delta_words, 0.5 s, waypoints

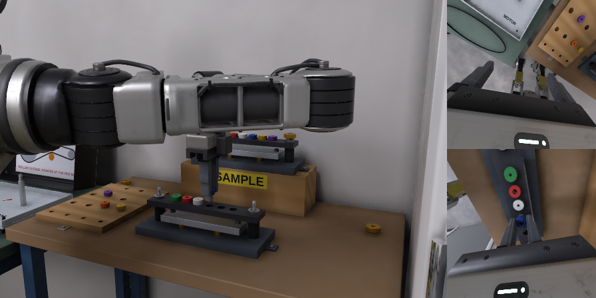R -30 255 807, 0 100 0, 42 0 91, 21. L -519 103 888, 0 100 0, 100 0 -9, 110. Base. Camera 347, 0 21 98, 100 0 0

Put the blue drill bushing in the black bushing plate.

R right 1 down 8 tipaway 0 close 21 L right 0 B500500500
